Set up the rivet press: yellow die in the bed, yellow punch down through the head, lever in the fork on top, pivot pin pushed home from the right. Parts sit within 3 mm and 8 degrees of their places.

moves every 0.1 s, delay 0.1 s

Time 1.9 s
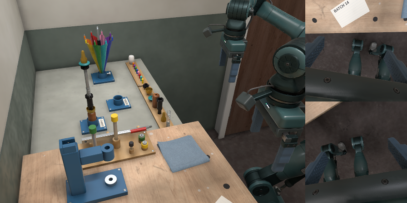C535 R566611461500600501494499600110e599566527 L562602358500600500494500600110e616558308

hold
B502498504
B508494515
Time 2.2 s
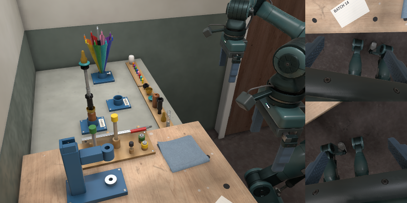C535 R565610461500600501494499600110e599566527 L562601358500600500494500600110e617558308

B516489530
B524484545
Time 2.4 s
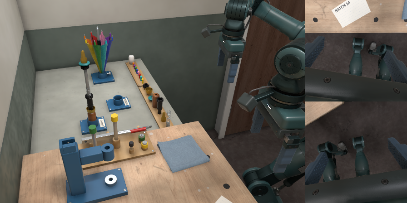C535 R561610459500600501490499600110e592566526 L562601356500600500490500599110e618558308

B531480556
B536476565
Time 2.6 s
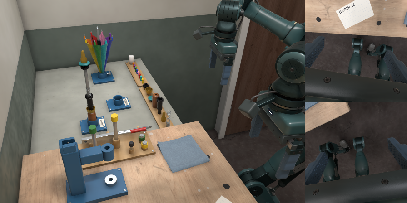C535 R552610454500600501482499598110e577566523 L561601351500600500482500598110e621558308

B540474572
B541474576
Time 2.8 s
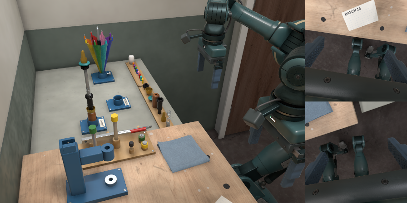C535 R543610448500600501475499597110e568566521 L560602347500600500474500597110e622558308

B541474575
B538475571
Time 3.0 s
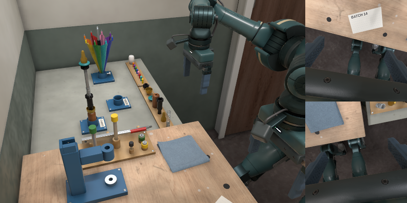C535 R529611437500600501462499592110e539566510 L560602339500600501461500592110e628558309

B535478564
B529481554
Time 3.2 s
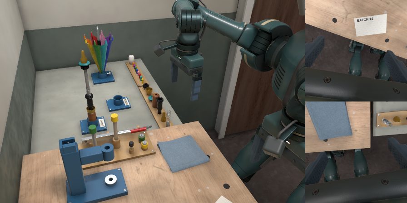C535 R521611428500600501453499588110e523566501 L561602333500600500452500588110e632558310

B522485541
B514490528
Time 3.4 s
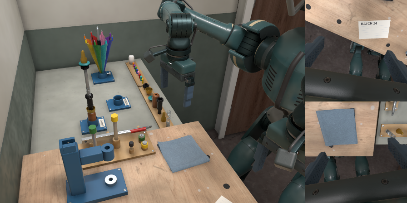C535 R515611421500600501447499585110e513566495 L562602329500600501447499585110e634558311

B507496512
hold
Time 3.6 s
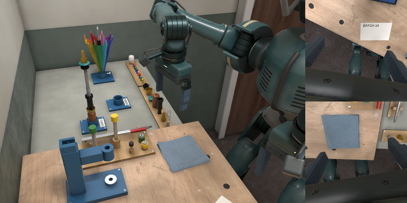C535 R513611418500600501445499584110e510566492 L562602328500600501445500583110e634558311

hold
hold
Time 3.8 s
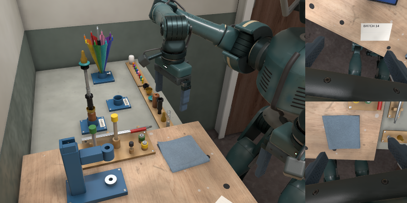C535 R514611419500600501445499584110e510566492 L562602328500600501445500583110e634558311

hold
hold
R497504498500505503460
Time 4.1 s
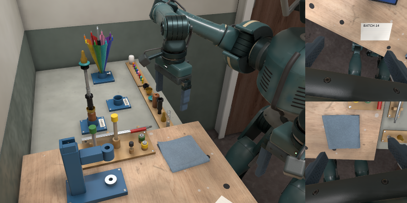C535 R514611419500600501445499584110e510566492 L562602328500600501445500583110e634558311

R494507496501510506460
R493510495502514509460
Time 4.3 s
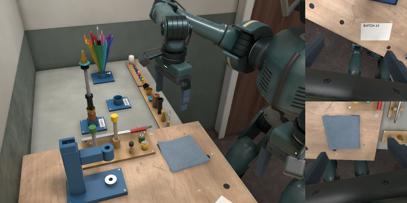C535 R513612418497600501449497586100e510566491 L562602328500600500445500583110e634558311

R492511495502516510460
R492512495501517510460
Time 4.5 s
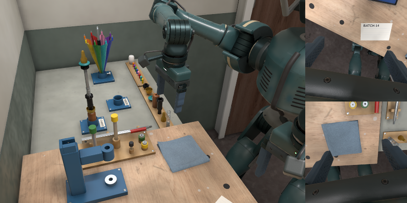C535 R511614417490599503459493591082e510565489 L562602328500600501445500583110e634558311

R491511495501517510460
R491511495501516510468
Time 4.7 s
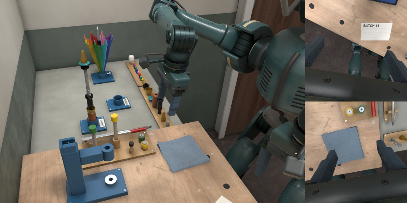C535 R510616416484598506471490595064e510564487 L562602328500600500445500583110e634558311

R491511495502516510500
R492511495502517510500
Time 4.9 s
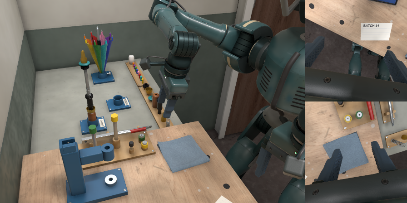C535 R508618415477597509484487598046e509564483 L562602328500600500445500583110e634558311

R492511495502517510500
R492511495501516510500
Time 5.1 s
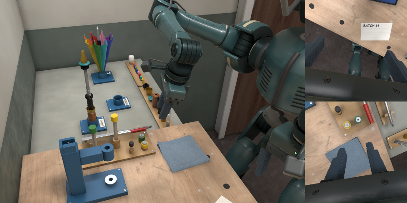C535 R506620414473595513494485599036e509564481 L562602328500600500445500583110e634558311

R492512496501516510500e501497481
R492511496501517511500
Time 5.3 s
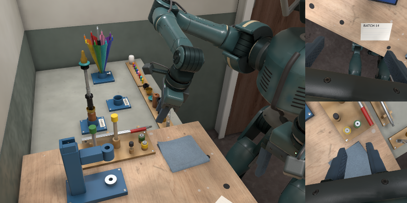C535 R504623413466592518510484598036e509563475 L562602328500600500445500583110e634558311

R493510495502517511500
R493511495502517510500
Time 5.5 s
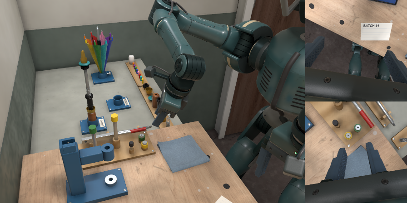C535 R503625413463590522520485597036e510563473 L562602328500600500445500583110e634558311

R493511496502517510500
R493511496501517510500
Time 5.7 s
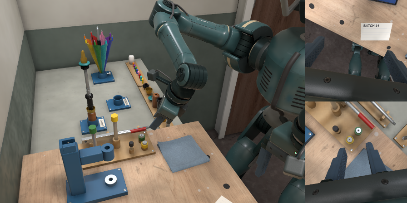C535 R501628411458586530536485592036e510564465 L562602328500600500445500583110e634558311

R494511496501516510500e505499476
R494511496501516510500e508494474
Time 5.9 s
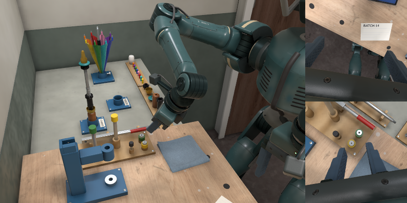C535 R500629411457583534545487588036e510564463 L562602328500600500445500583110e634558311

R494510496502516510500e508498474
R493510496502516510500
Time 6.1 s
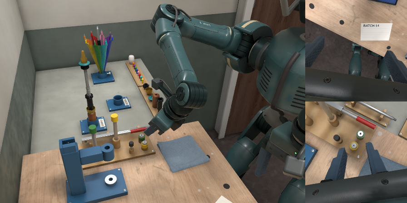C535 R498632410455579542559491580036e513563455 L562601328500600500445500583110e634557311

R494511496501516509500
R495509497501514508500
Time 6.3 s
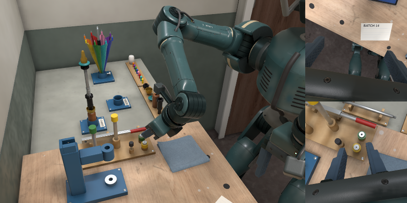C535 R497634409454576547566494575036e513564452 L562602328500600501445500583110e634558311

R497507498501510506500
R498503498501505504500
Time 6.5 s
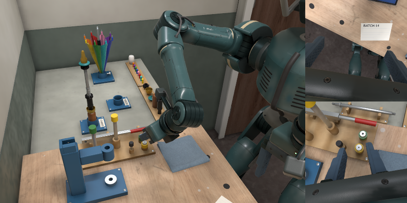C535 R496636408455572553575498566036e514567447 L562602328500600501445500583110e634558311

hold
R500500500
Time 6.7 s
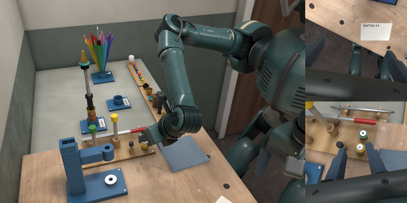C535 R496637408455571555577500564036e514568446 L562602328500600501445500583110e634558311

hold
R500501501
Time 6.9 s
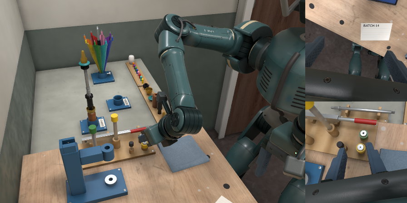C535 R496637408455570555577500564036e515568446 L562602328500600501445500583110e634558311

R498507505
R496515509
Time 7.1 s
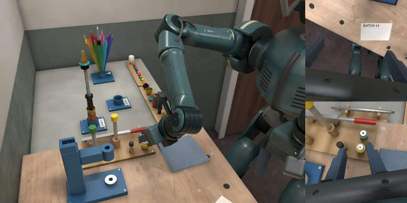C535 R495637408455570555577500564036e514568447 L562602328500600501445500583110e634558311

R494522512
R494525512
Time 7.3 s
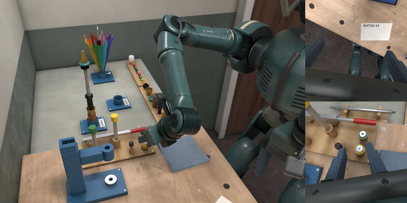C535 R494641410455570555577500564036e513570448 L562602328500600501445500583110e634558311

R495522509500501500500
R497516505
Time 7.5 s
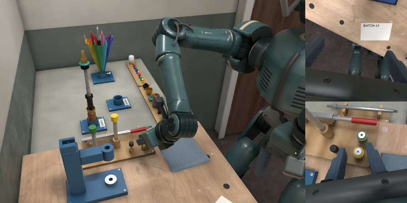C535 R493645412455570555577500564036e512571449 L562602328500600501445500583110e634558311

R499508501
hold
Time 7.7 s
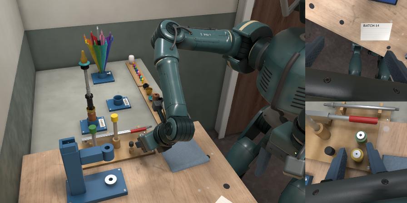C535 R493649414455570555577500563036e512574449 L562602328500600501445500583110e634558311

hold
R500500500500500500475
